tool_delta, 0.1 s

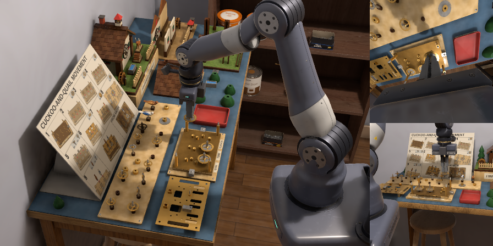R 22 1034 1246, 0 100 0, 21 0 98, 5. Camera 1160, 0 65 76, 100 0 0

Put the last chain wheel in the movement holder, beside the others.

R454498501500500500495
